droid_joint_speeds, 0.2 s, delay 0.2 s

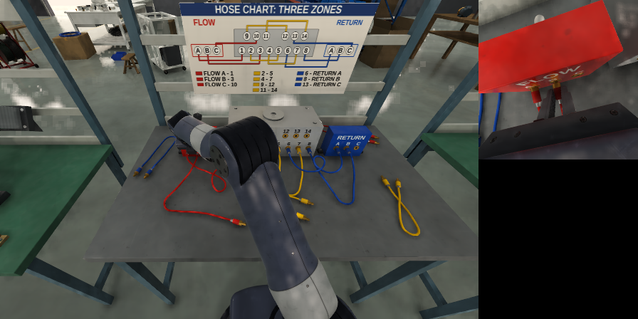R joints -35 49 57 -20 53 44, 628 327 58, 47 -1 -89, 0 -100 1, 14. Torso joints 405. Base. Head 0 44. Camera 22 154 585, 72 0 -69, 0 -100 0

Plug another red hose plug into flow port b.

[-0.01, -0.03, 0.06, 0.00, -0.02, 0.03, 1.00, 0.000, 0.000, 0.000, 0.00, 0.00, 0.00]
